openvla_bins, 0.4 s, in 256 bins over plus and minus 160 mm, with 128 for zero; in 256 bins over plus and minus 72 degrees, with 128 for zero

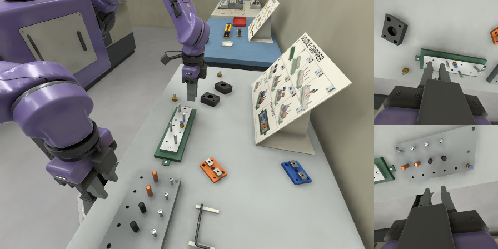R -169 123 358, 0 73 68, -25 66 -71, 27. L 20 -105 630, 1 73 68, -25 66 -71, 19. Base. Camera 471, 0 -73 -68

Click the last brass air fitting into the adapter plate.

123 186 99 128 127 127 75 160 80 167 128 129 129 52 128 128 128
